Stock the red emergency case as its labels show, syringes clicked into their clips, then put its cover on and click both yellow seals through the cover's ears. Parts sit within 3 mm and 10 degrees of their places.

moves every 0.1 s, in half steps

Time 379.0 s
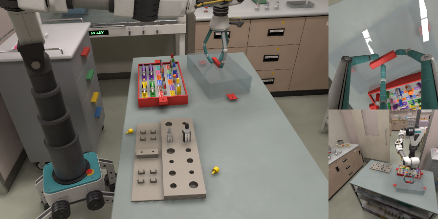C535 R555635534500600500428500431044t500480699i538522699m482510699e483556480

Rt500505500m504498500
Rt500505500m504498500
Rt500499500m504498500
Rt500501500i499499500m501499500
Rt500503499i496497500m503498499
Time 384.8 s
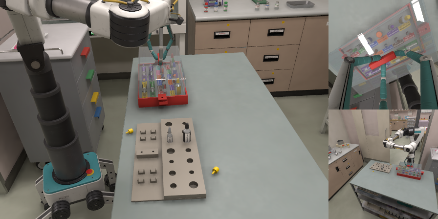C535 R493623522495600503417497444033t500486698i534521699m488508699e476558434

R496506501498500497500t499522492
R495506504496500495500t499522492
R492506503t499522492m530481484
R492506503496500495500t499522492
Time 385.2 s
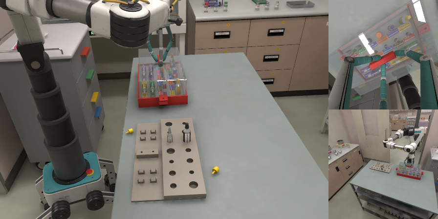C535 R493625522496600502417498444033t500486698i534521699m488508699e476559434

R491508505t499522492
R489508506498500497500t499522492i471484492
Rt499522492
Rt499522492m531480484
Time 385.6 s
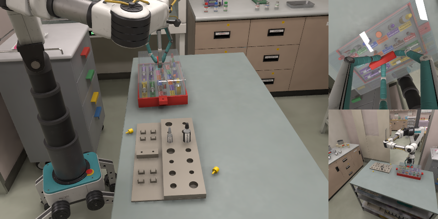C535 R492627522499600500417499444033t500486699i534521699m488508699e476559435

Rt499522492
Rt499522492
Rt499522492
R497500502t499516495i478488495m524485489
R497498502t500506498i492496499m508495497
Rt500499500i501500500m499500500
Rt500499500i501501500m499501500
R497494502t500499500i501501500m499501500
R496480501t500498500i501501500m499501500
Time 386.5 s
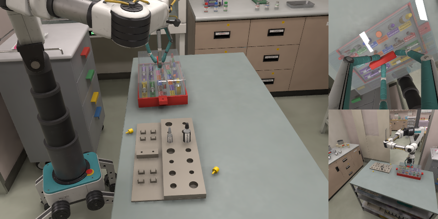C535 R492627522499600500417499444038t500484699i537522699m486509699e476559436

R497464500t500493500i504502500m494503500
R497452500t500480500i509505500m485508500
R498452501t500478500i513507500m481510500
R497466502t500479500i515508500m481510500
